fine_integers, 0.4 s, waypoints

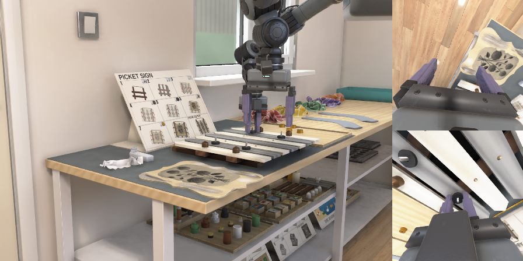R 374 -223 59, 0 0 -100, 88 47 0, 26. L 278 305 182, 0 0 -100, 98 -18 0, 94. Base. Camera 195 1369 354, 24 -95 -19, -97 -24 0
37434,-22333,5902,16205,26897,-9,2646,27792,30548,18174,-24080,-20165,17,9400,0,0,0

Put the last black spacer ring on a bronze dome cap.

37438,-22335,5025,16194,26894,-3,1434,27796,30547,18177,-24080,-20166,17,9400,7,10,-1
